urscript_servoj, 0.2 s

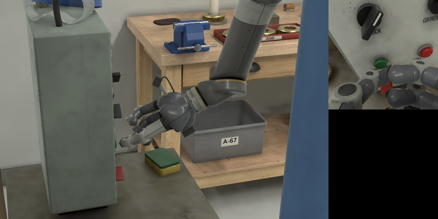R joints 70 45 -27 118 -31 -67 151, 180 -651 165, 52 -69 -51, -84 -51 -16, 0, tips 0 0 176, 30 14 133, 0 15 132, -30 14 133. Torso joints 829. Camera 1171 -15 782, -80 -43 -41, -48 88 0
servoj([1.2143, 0.7857, -0.4655, 2.0630, -0.5423, -1.1737, 2.6357])
rq_move(255)
set_thumb([0.000, 0.000, 0.176])
set_index([0.030, 0.014, 0.133])
set_middle([0.000, 0.015, 0.132])
set_ring([-0.030, 0.014, 0.133])
set_torso([0.829])

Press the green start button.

servoj([1.2035, 0.7928, -0.4593, 2.0388, -0.5387, -1.1489, 2.6386])
